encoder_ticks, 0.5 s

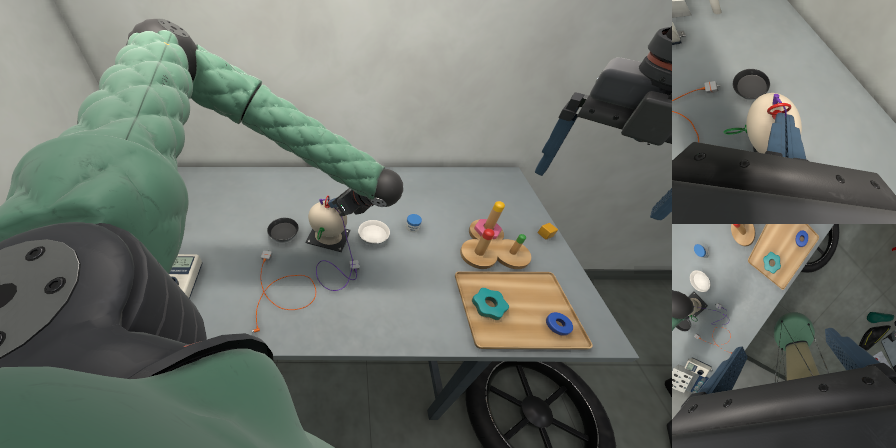R joints 102 30 -79 124 107 -98 96, 543 13 537, 0 0 -100, 0 -100 0, 110. L joints 95 58 -128 115 54 -101 -25, 632 500 152, 0 74 -67, 100 0 0, 1. Torso joints 817. Camera 126 56 777, 52 45 -73, 65 -76 0
3205,2394,1145,3458,3269,935,3137,110,3125,2711,590,3356,2660,898,1760,1,817

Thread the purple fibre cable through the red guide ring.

3205,2394,1145,3458,3269,935,3137,110,3124,2711,590,3356,2660,898,1760,0,817
